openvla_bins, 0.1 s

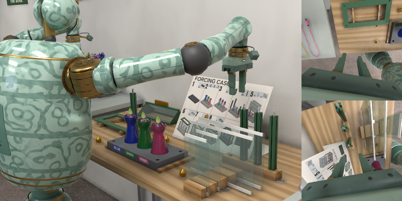R 304 -36 1368, 4 97 25, -77 18 -61, 42. L -357 -158 1861, 5 97 24, 36 21 -91, 34. Base. Camera 600, -5 -97 -24

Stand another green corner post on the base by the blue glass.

132 135 126 128 128 128 97 128 128 128 128 128 128 78 128 128 128
